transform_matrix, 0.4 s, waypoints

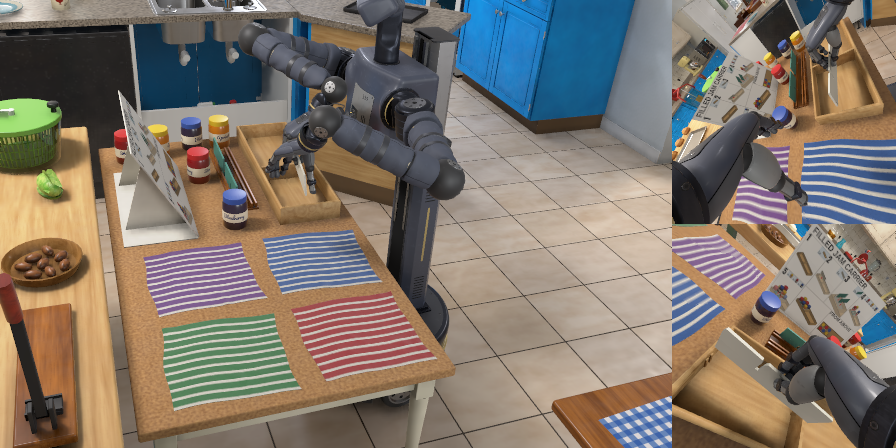R 342 65 132, 0 0 -100, 100 -9 0, 0, tips 16 39 124, 21 53 126, 3 51 125, -12 50 121, -27 49 109. L 450 321 212, 0 0 -100, -35 94 0, 96, tips 15 12 123, 21 -106 124, 4 -106 125, -13 -107 122, -28 -104 102. Base. Camera 1034 1752 1035, -37 -77 -52, -91 41 5
right matrix: 0.087 0.996 -0.002 0.342 0.996 -0.087 -0.001 0.065 -0.001 -0.001 -1.000 0.132; gripper: 0.000; thumb: 0.016 0.039 0.124; index: 0.021 0.053 0.126; middle: 0.003 0.051 0.125; ring: -0.012 0.050 0.121; little: -0.027 0.049 0.109
left matrix: -0.938 -0.347 0.000 0.450 -0.347 0.938 0.001 0.321 -0.001 0.000 -1.000 0.212; gripper: 0.096; thumb: 0.015 0.012 0.123; index: 0.021 -0.106 0.124; middle: 0.004 -0.106 0.125; ring: -0.013 -0.107 0.122; little: -0.028 -0.104 0.102
base: 0.000 0.000 0.000

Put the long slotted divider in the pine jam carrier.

right matrix: 0.084 0.996 0.006 0.341 0.996 -0.084 -0.001 0.066 0.000 0.006 -1.000 0.126; thumb: 0.017 0.067 0.110; index: 0.019 0.032 0.116; middle: 0.005 0.043 0.121; ring: -0.012 0.049 0.120; little: -0.028 0.050 0.109
left matrix: -0.938 -0.346 0.001 0.450 -0.346 0.938 0.002 0.321 -0.002 0.001 -1.000 0.213
base: 0.000 0.000 0.001
